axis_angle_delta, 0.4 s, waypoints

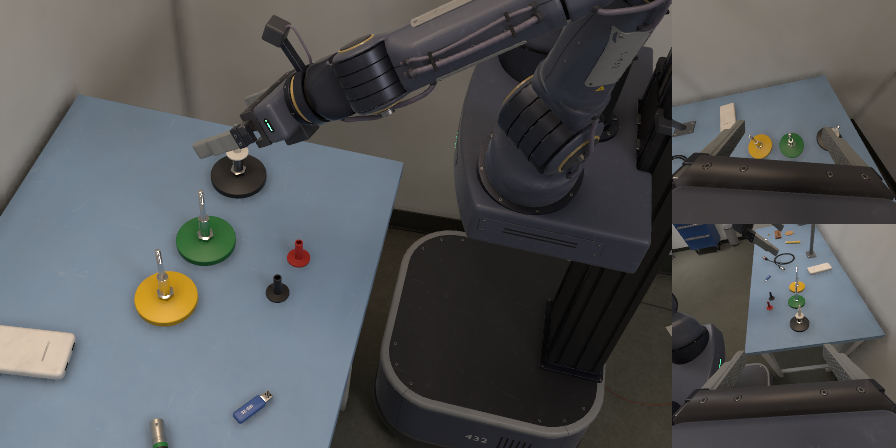R 444 -40 284, 0 76 -65, 100 -3 -5, 110. L 459 361 278, 77 -8 -63, -23 -96 -17, 110. Camera 184 1090 1046, 11 -62 -78, -97 -24 5

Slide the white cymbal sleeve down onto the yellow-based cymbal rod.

right position: 0.0 0.0 0.0
left position: 9.4 -12.6 -4.7; rotation: -0.67 -0.74 -0.01 8.0
